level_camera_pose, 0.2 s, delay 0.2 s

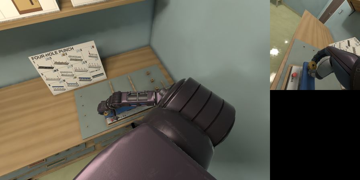R -177 700 238, 0 100 -1, -100 0 7, 23, tips 12 19 104, 19 56 105, 6 55 105, -9 36 47, -18 35 43. Base. Head -48 60. Camera 827, 0 87 49, 100 0 0
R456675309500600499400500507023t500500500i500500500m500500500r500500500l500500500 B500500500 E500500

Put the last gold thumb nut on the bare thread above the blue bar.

R456675309500600500430500572008t501513497i499494498m500493497r500499500l501499500 E501500
